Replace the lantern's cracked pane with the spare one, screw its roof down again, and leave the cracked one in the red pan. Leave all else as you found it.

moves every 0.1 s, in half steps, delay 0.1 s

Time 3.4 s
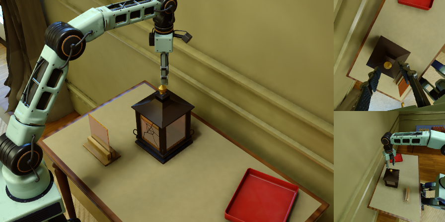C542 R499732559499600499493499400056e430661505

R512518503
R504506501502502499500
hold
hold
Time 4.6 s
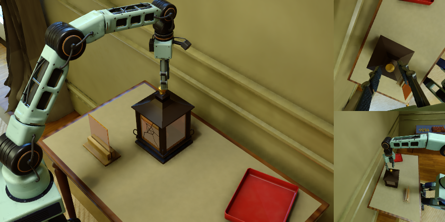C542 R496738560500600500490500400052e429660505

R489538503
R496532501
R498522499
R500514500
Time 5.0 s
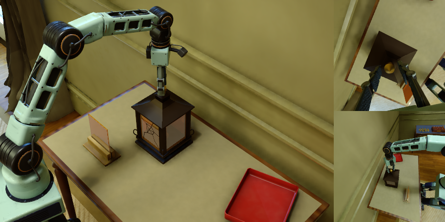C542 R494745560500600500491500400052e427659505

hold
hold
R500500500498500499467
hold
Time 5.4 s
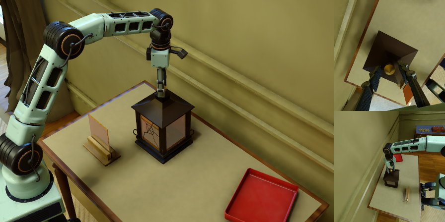C542 R494746560500600500491500400052e427660506

hold
hold
hold
hold
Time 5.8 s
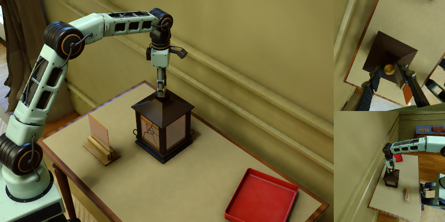C542 R494746560500600499491499400042e427660506

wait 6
R499500502
hold
hold
R499500502502456501500
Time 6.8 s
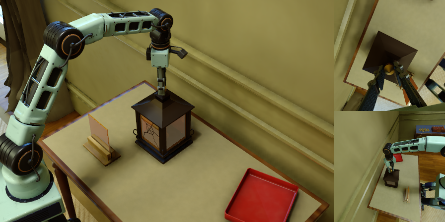C542 R494746560500600499490499400028e427660506

R499500502502412501500
R499500502500398500500
R499500502500396500500
R499500502500394500500
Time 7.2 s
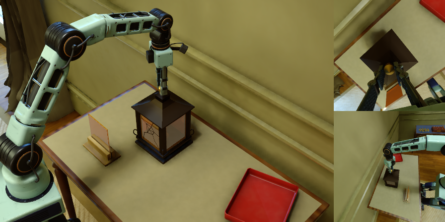C542 R494746560500600499540499408028e429660504

R499500502500396500500
R499500504499394502500
R499500504499394502500
R499500504500396500500
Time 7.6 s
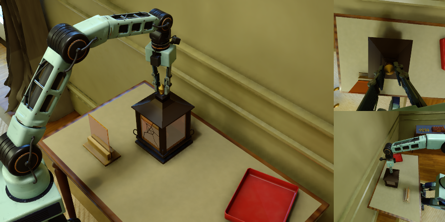C542 R494746560500600499593499463028e432660501

R497500503502394501500
R497500503502396501500
R497500503499394502500
R497500503499394502500
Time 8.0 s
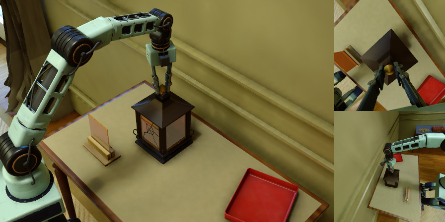C542 R494746560501600499592500539028e435660497

R497500503501394502500
R497500503501396502500
R497500503499396502500
R497500503500394500500
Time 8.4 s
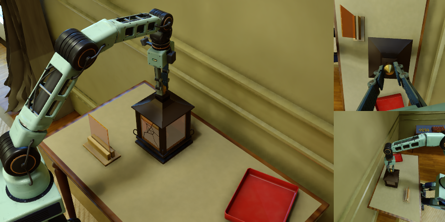C542 R494746560501600500529500596028e439661494

R498500501499394502500
R498500501499396502500
R498500501499402502518
R498500501500440500500
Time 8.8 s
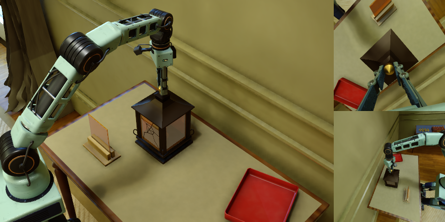C542 R494746560501600499462501593028e442662491

R498500501500492500500
R498500499500546500500
R501500498500588500500
R500500500500608500500
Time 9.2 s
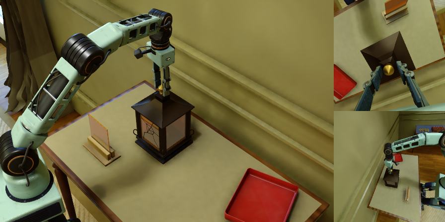C542 R494746561501600500452501588046e442662491

R500500500500608500500
R500500500500610500500
R500500500500608500500
R500500500500608500500
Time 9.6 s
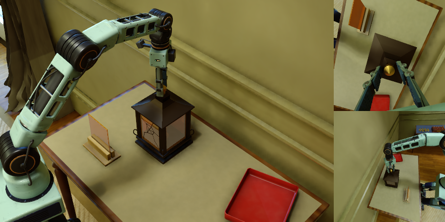C542 R494746560500600499532500595046e439661494

R500500500500608500500
R500500500500608500500
R500500500500608500500
R500500500500608500500
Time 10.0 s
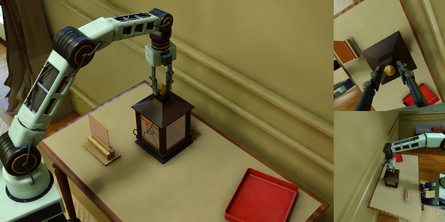C542 R494746560500600500591500541046e435660497

R500500500500610500500
R500500500500610500500
R500500500500608500500
R500500500500610500500
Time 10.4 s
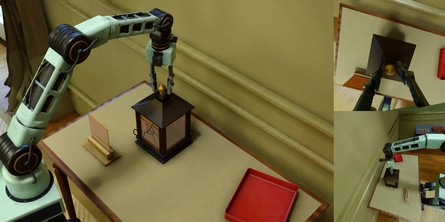C542 R494746560500600500592500461046e432660500

R500500500500608500500
R500500500500610500500
R500500500498610499500
R500500500498608499500
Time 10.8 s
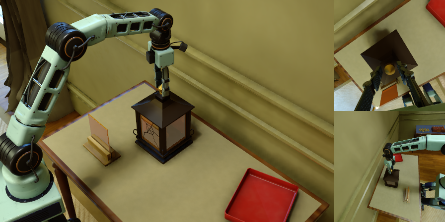C542 R494746560500600500523500403046e429660505

R500500500500610500500
R500500500501608498500
R500500500501608498500
R500500500500608500500e482504522
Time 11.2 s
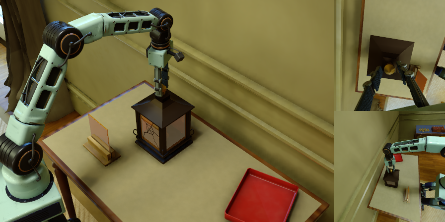C542 R494746560500600500444500417046e425660508

R500500500500608500500
R499502502500608500500
R500502500500610500500
R500500500501608498500
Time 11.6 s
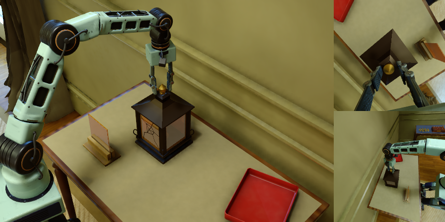C542 R494746560500600500403500475046e423661512

R500498500501600498473
R500500500500566500500
R500500500500528500500
hold
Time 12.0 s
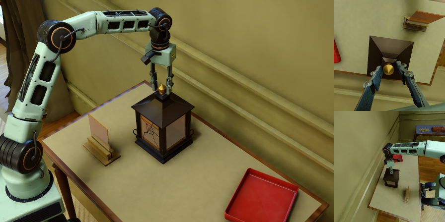C542 R494746560500600500409500542041e420662515

hold
hold
hold
R498500501500452500500
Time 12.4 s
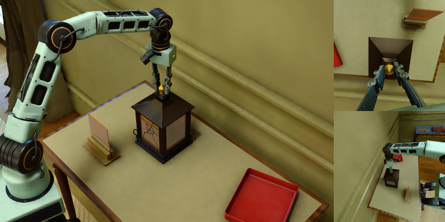C542 R494746560500600500411500546028e420662515

R496500501499406502500
R498500501499390502500
R498500501500386500500
R498500501500386500500
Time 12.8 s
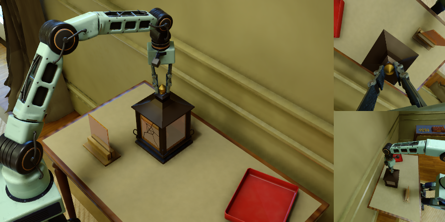C542 R494746560500600500402500482028e422661512

R498500501499390502500
R498500501499388502500
R498500501499388502500
R499500502499390502500
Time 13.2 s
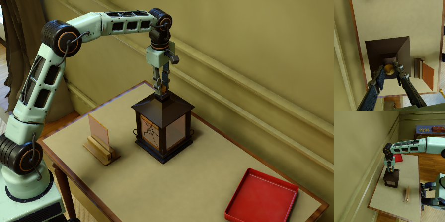C542 R494746560501600500448500415028e425660508

R499500502499390502500
R499500502499390502500
R499500502499390502500
R499500502499388502500
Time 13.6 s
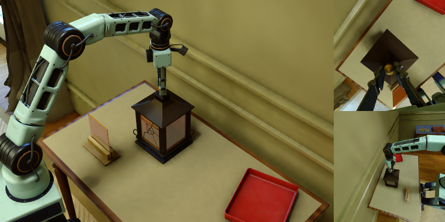C542 R494746560500600500528500404028e428659505

R499500502500390500500
R499500504500388500500
R499500504500388500500
R499500504500388500500
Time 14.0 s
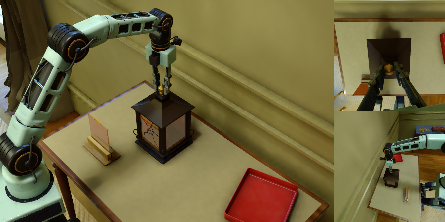C542 R494746560500600500594500466028e432659500

R499500504500390500500
R499500504500388500500
R497500503500388500500
R497500503500390500500
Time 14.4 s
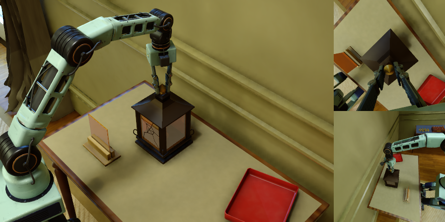C542 R494746560500600500593500538028e435660498

R497500503500390500500
R497500503500388500500
R497500503500390500500
R497500503499388502500
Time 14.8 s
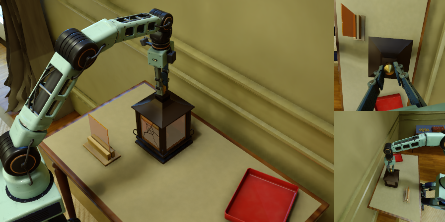C542 R494746560501600500535500594028e438660495

R495500503499388502500
R496500501499388502500
R496500501499398502518
R496500501499440502500
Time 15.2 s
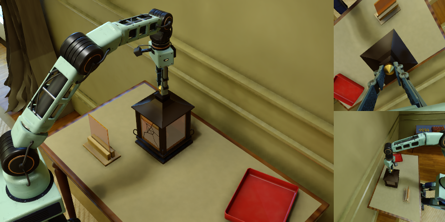C542 R494746560501600500454501589029e442662491

R500500500500490500500
R502502501500546500500
R500500500500590500500
R500500500500606500500
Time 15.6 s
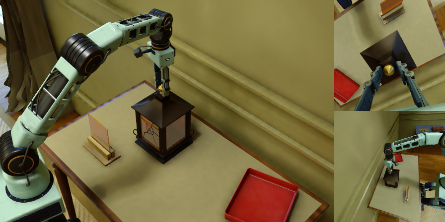C542 R494746560500600500461501592046e442662491

R501500498500610500500
R500500500500610500500
R499500502500608500500
R500500500500610500500
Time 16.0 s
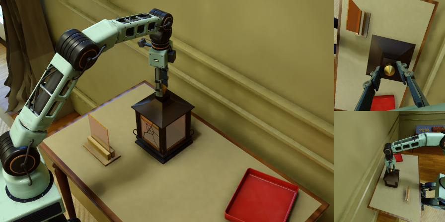C542 R494746560500600500541500591046e439661494

R500500500500610500500
R500500500500608500500
R500500500500608500500
R500500500500608500500
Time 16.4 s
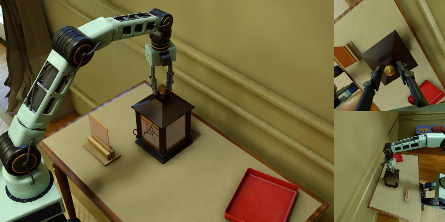C542 R494746561500600500595500531046e435660497

R500500500500610500500
R500500500500610500500
R500500500500608500500
R500500500500610500500
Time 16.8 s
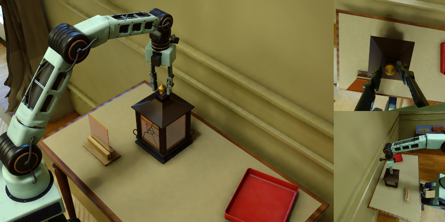C542 R494746560500600500587500451046e432659500

R500500500500610500500
R500500500500608500500
R500500500500608500500
R500500500500608500500
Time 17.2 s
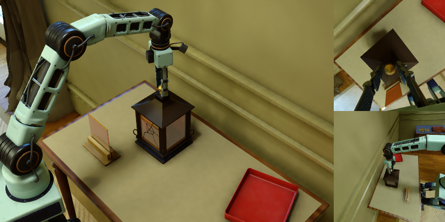C542 R494746560500600500513500401046e428659504

R500500500500608500500
R500500500500610500500e482506522
R500500500500610500500
R500500500500610500500
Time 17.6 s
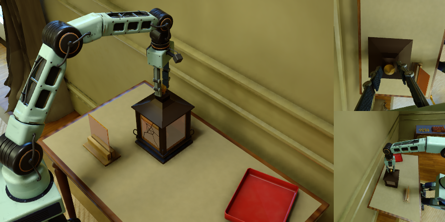C542 R494746560500600500444500417046e426660508

R500500500500608500500
R500500500500608500500
R500500500498608499500
R500500500500610500500
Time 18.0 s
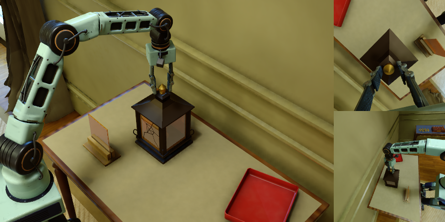C542 R494746560500600500401500484046e423661511

R500500500501604498473
R500500500500568500500
R500502500500528500500
hold
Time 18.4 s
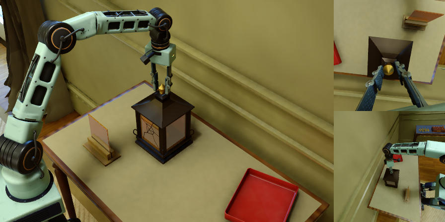C542 R494746560500600500410500544031e420662515

hold
hold
hold
R496502501498452499500
R496502501498406499500
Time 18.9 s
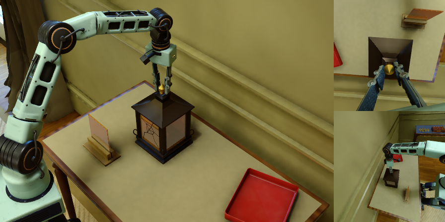C542 R494746560500600500411500546028e420662515

R496502501499388502500
R498502499499386502500
R498502499499388502500
R498502499499388502500
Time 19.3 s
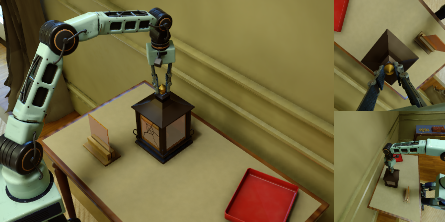C542 R494746560501600500404501472028e423661511

R498502499499390502500
R499502502499390502500
R499502502498388501500
R499502502498388501500
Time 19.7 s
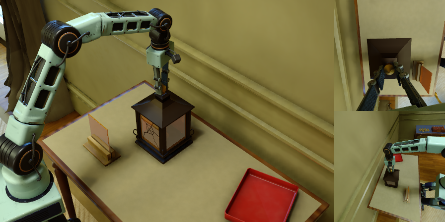C542 R494746560501600500456501410028e426660507

R499502502499392502500
R499502502499390502500
R499502502500390500500
R499502502500390500500
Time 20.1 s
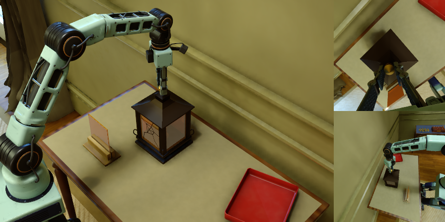C542 R494746560500600500538500407028e429660504

R499502504500388500500
R499502504500388500500
R499502504500390500500
R499502504500390500500
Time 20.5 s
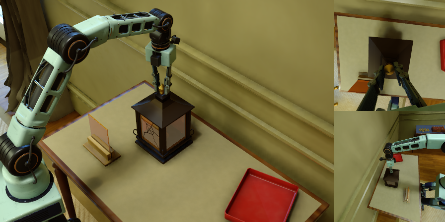C542 R494746560500600500594500466028e432659500

R499502504500388500500
R497502503500388500500
R497502503500388500500
R497502503500390500500
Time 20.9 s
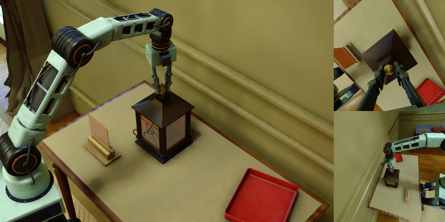C542 R494746560501600500583500555028e436660496

R497502503499388502500
R497502503499390502500
R495502503500390500500
R495502503500390500500
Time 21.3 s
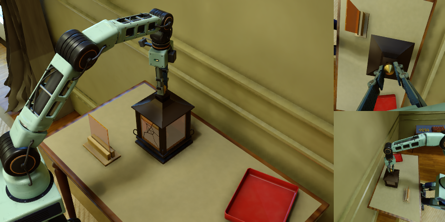C542 R494746560500600500515500599028e440661493

R496502501499388502500
R496502501499398502518
R496502501499438502500
R498502501500490500500
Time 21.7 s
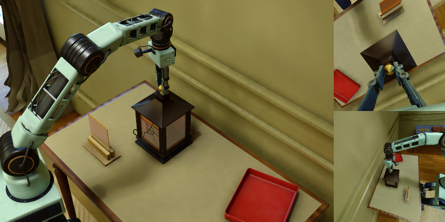C542 R494746560500600500447500585030e443662490

R502500501500546500500
R502500501500588500500
R500500500500606500500
R500500500500608500500
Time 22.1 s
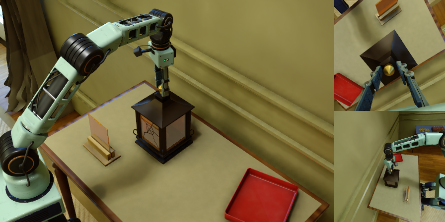C542 R494746561500600500480500598046e441662492

R500498500500608500500
R500498500500608500500
R500500500500606500500
R500502500500608500500
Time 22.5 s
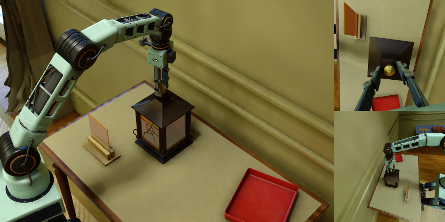C542 R494746560500600500549500587046e438661495

R500500500500608500500
R500500500500608500500
R500500500500608500500
R500500500500608500500
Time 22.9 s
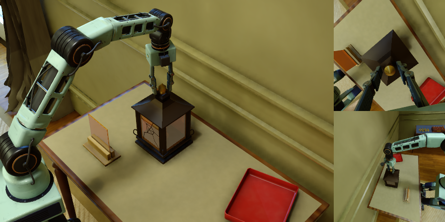C542 R494746560500600500597500524046e435660498

R500500500500608500500
R500500500500606500500
R500500500500608500500
R500500500500608500500
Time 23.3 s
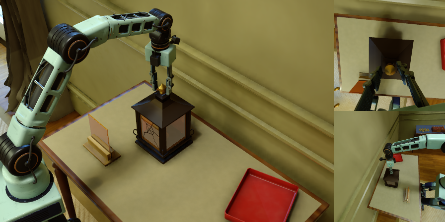C542 R494746560500600500584500446046e431659501

R500500500500608500500
R500500500500608500500
R500500500500608500500e483502522
R500500500500608500500
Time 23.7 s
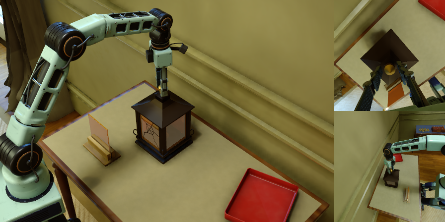C542 R494746560500600500518500402046e429660504

R499500502500608500500
R500500500500606500500
R500500500500608500500
R500502500501610498500
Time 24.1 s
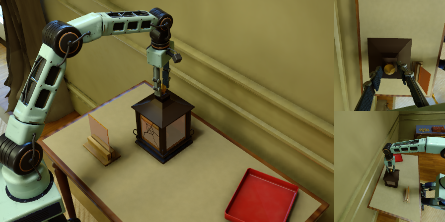C542 R494746560500600500433500426046e425661509

R500502500501608498500
R500500500500608500500
R500500500500608500500
R500500500500602500473
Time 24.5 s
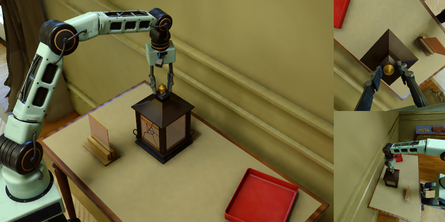C542 R494746560500600500400500498046e422662513

R498500499500566500500
R500500500500528500500
hold
hold
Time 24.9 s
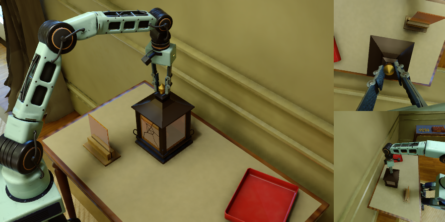C542 R494746560500600500408500539029e421662514

hold
hold
R498500501500456500500
R498500501500414500500
R498500501500396500500
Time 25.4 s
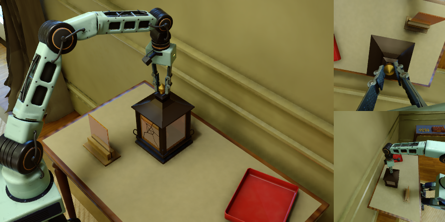C542 R494746560500600500404500528029e421662514

R498500501500394500500
R498500501500398500500
R498500501500396500500
R498500501499396502500
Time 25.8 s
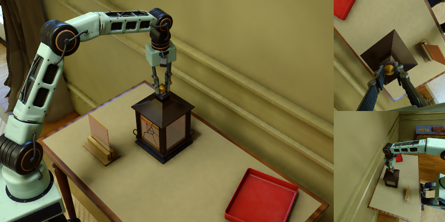C542 R494746560500600500412500453029e424660510

R498500501499396502500
R498500501500398500500
R499500502500398500500
R499500502499396502500
